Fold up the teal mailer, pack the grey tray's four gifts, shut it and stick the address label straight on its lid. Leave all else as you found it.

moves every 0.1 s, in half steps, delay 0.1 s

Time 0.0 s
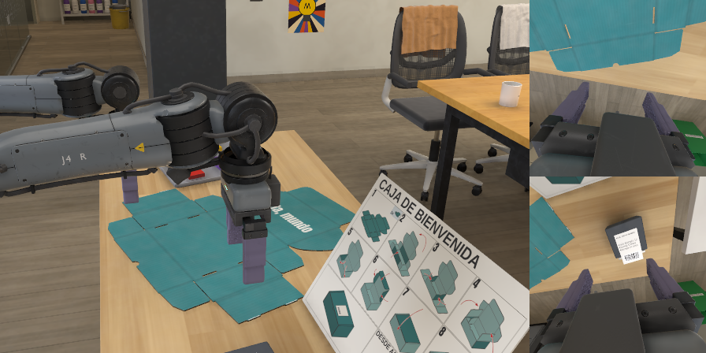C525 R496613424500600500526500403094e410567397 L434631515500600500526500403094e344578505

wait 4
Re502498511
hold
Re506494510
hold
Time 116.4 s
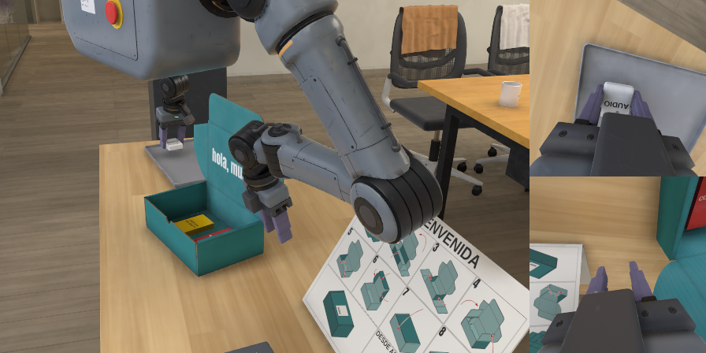C525 R510648504525596516447500585040e546585420 L429667676488597521587500550048e397555617

L503492501
L502500499
hold
L496496493500504500500
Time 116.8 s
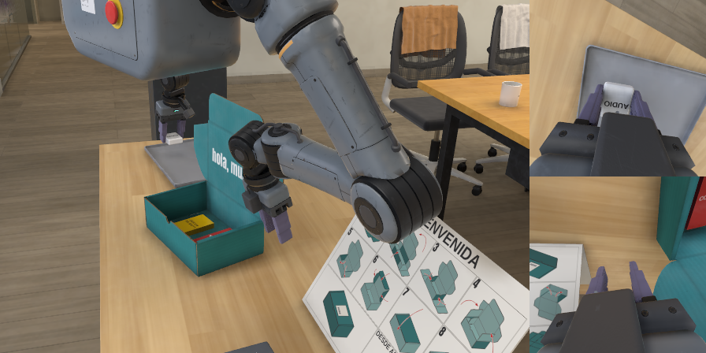C525 R511648503525596516447500585040e546585420 L429664676488597521587500550048e395553617

L488474461500520500500
L478450425500536500500
L479442400500546500500
L491446386500548500500
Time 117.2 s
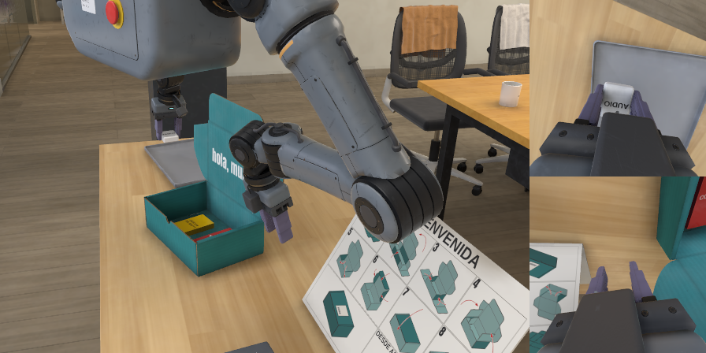C525 R511648504525596516447500585040e546585420 L427658667491597523593500536048e385545616

L505454378499548498500
L513462375497546499500
L523470376498544501500
L532478375500544500500
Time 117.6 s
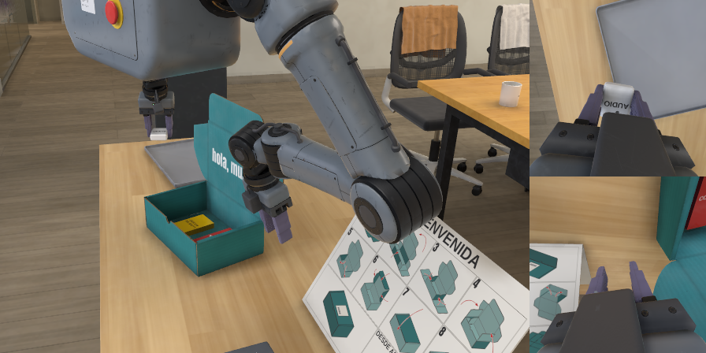C525 R510648503525596516447500585040e546585420 L427647641500597525600500501048e374527614

L536484375499544498500
L541488375497542499500
L544494377498540501500
L550498378500538500500
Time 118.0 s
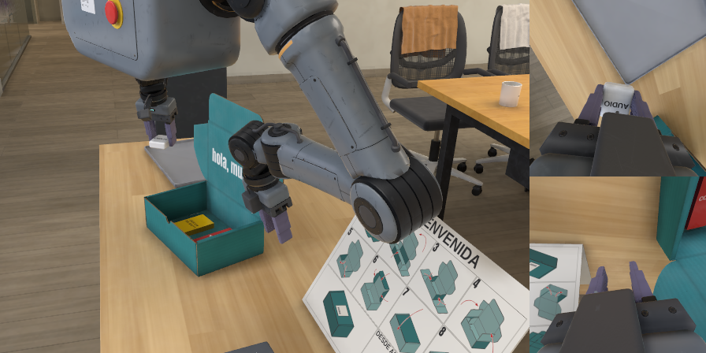C525 R510648504525596516447500585040e546585420 L435643613508597523595500468048e372525613

L553504379500538500500
L554508381500538500500
L558512383499538498500
L559516385499538498500
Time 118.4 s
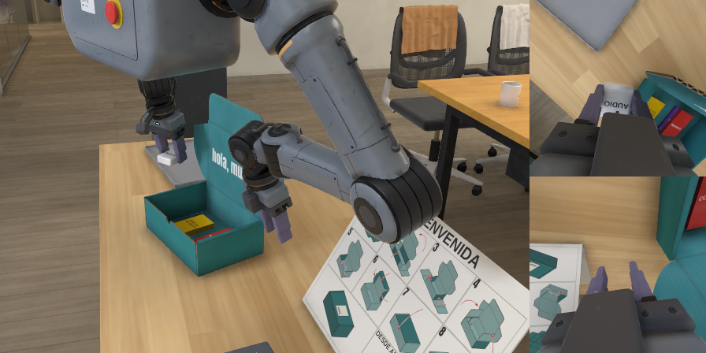C525 R510648504525596516447500585040e546585421 L446644587514597520581501441048e376541612

L560520386500536500500
L560522391500534500500e560606468
L541514426500524500500e546568479
L517504473e518524491
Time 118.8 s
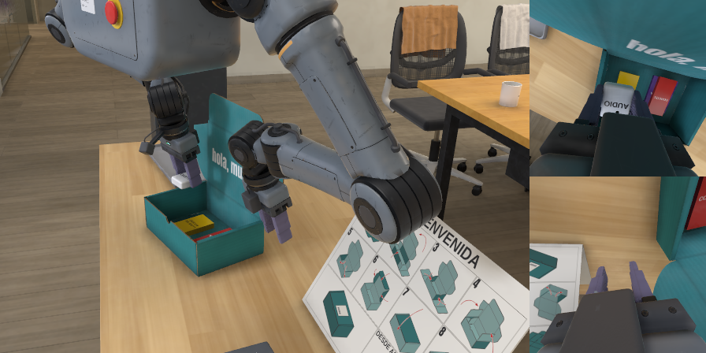C525 R510648503525596516447500585040e546585420 L460648561519597515561500421048e386565606

hold
hold
hold
hold
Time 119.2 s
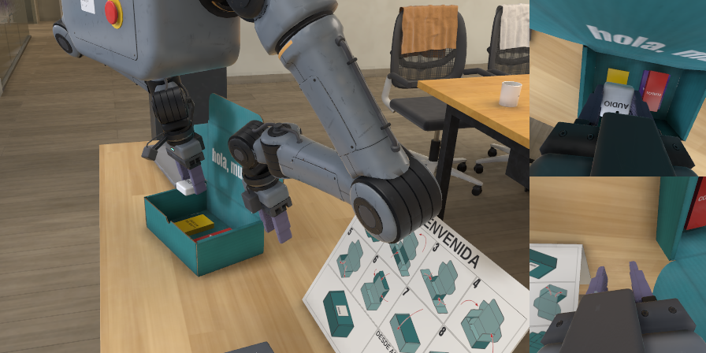C525 R510648504525596516447500585040e546585421 L462649558520597514558500419048e388568605

L499530498
L502560499
L502568503
L501570502
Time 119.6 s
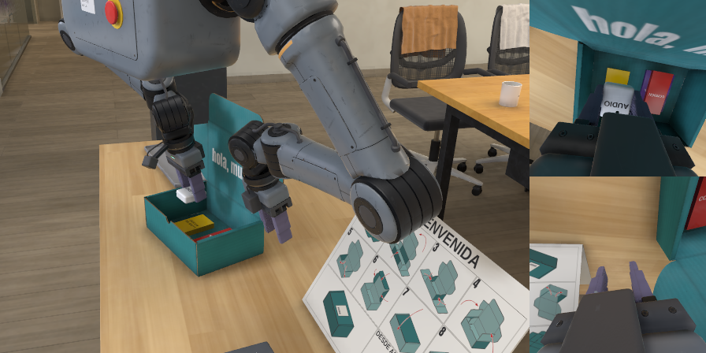C525 R510648504525596516447500585040e546585420 L462655558519597514558500419048e392567607

L500568500
L500550500
L500528500
L498512501
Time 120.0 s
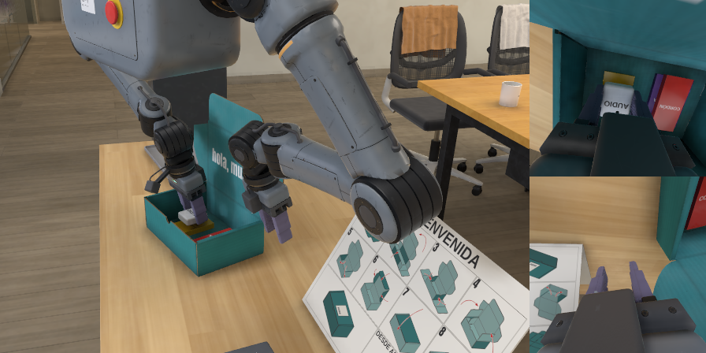C525 R511648503525596516447500585040e546585421 L462669558520597514558500419048e396571606

hold
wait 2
L500500500500500500512
hold
hold
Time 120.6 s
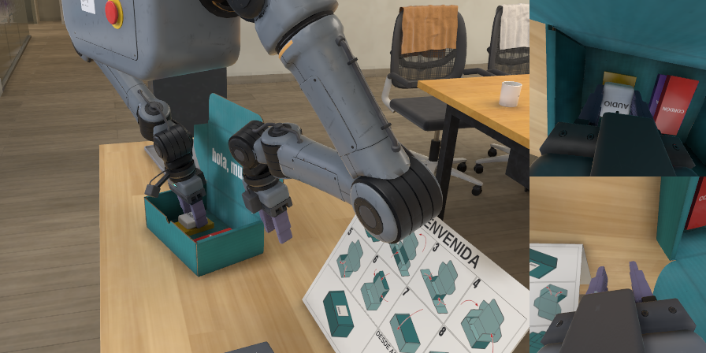C525 R511648504525596516447500585040e546585420 L462671558520597514558500419048e397571606

hold
hold
hold
L500486500
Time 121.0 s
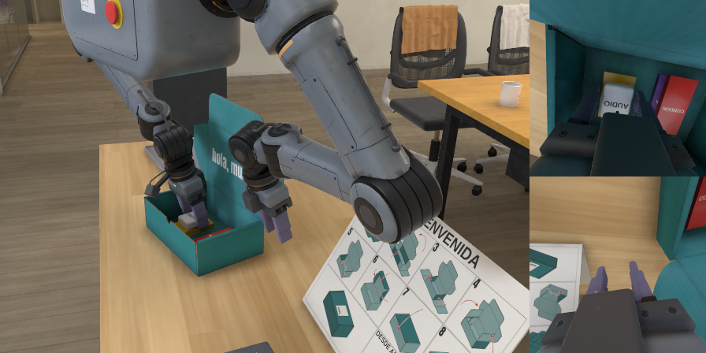C525 R511648504525596516447500585040e546585420 L462671558520597514558500419060e397571606

L500450500e488480512
L500422500e478472514
L501418502e472480503
L501426497e467496488
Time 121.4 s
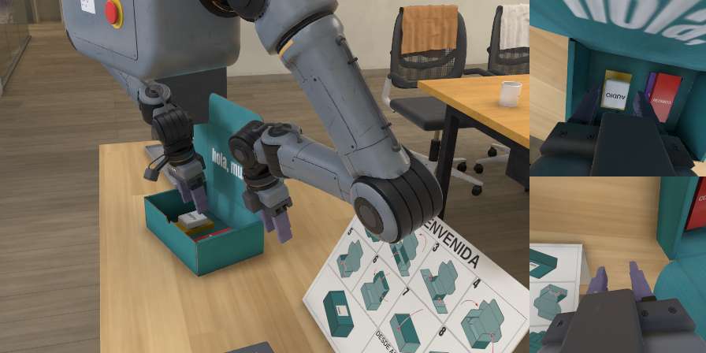C525 R511648504525595516447500585040e546585420 L462659558520597514558500419060e394568608

L500448500e475506482
L499478503e489506490
hold
hold
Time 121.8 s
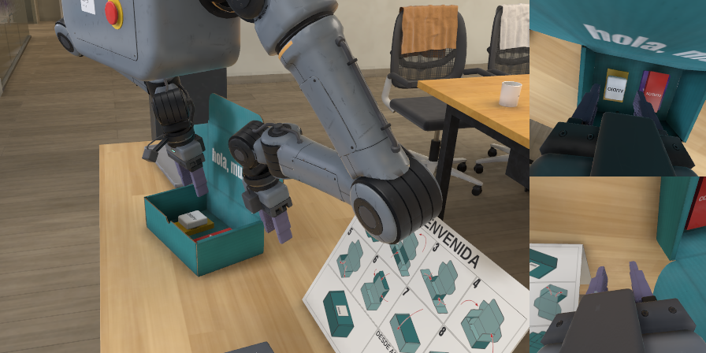C525 R511648504525596516447500585040e546585420 L462650558520597514558500418060e389568606

hold
R500496500e503494501 L499496498e499496498
R500486500e503484501 L500486500e499486498
R500474500e501472502 L500474500e500472500
R500462500e499464498 L500462500e500464500
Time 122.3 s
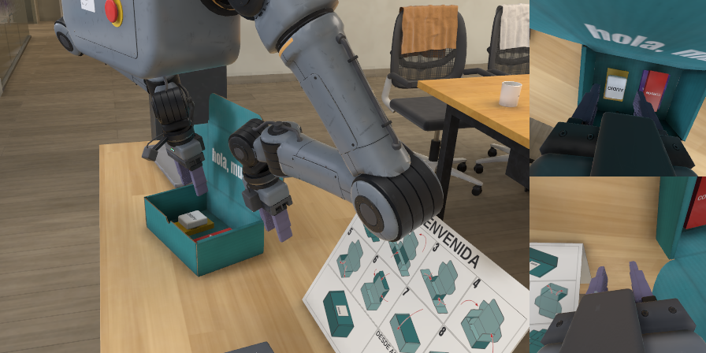C525 R510647503525596516447500585040e546584420 L462648558520597514558500419060e389566605

R500452500e494462494 L501452502e495466491
R500450500e494462494 L502450499e493470488
R500456500e496462498 L499456498e496466493
R500464500e501460502 L500464500e501460502
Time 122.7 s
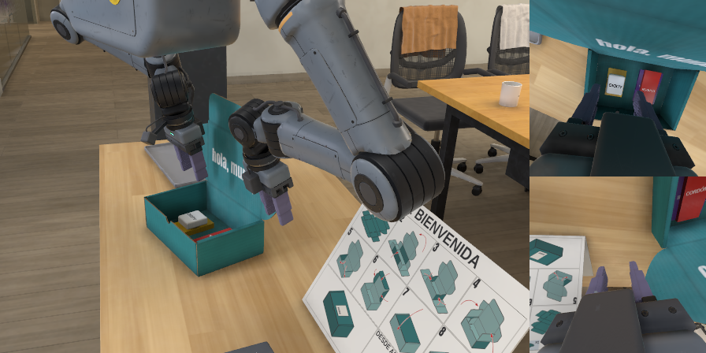C525 R511637504525596516447500585040e545575420 L462638558520597514558500419060e388559604

R500462500e501460502 L501462502e500460500
R500458500e500460500 L500458500e500460500
R500460500e500460500 L499460498e500462500
R500462500e500460500 L500462500e500462500
